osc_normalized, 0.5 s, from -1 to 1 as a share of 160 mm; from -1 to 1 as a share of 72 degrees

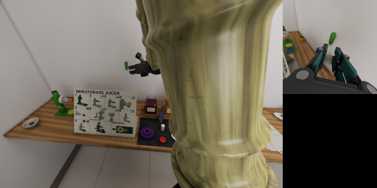R 668 -438 376, 92 -5 -38, -5 -100 0, 23. Base. Head -39 34. Camera 119 -57 636, 64 -52 -56, -63 -78 0

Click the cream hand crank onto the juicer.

[0.000, 0.000, 0.000, 0.000, 0.000, 0.000, 0.98, 0.552, 0.081, 0.240, 0.000, 0.000]
